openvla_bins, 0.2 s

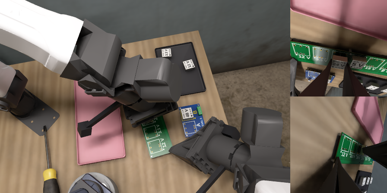R 62 119 538, -55 -17 81, -59 -61 -53, 0. L -1 45 562, 44 27 86, -27 -87 41, 24. Camera 562, -9 -41 -91

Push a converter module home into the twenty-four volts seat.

128 128 128 128 128 128 0 128 129 129 128 128 128 47
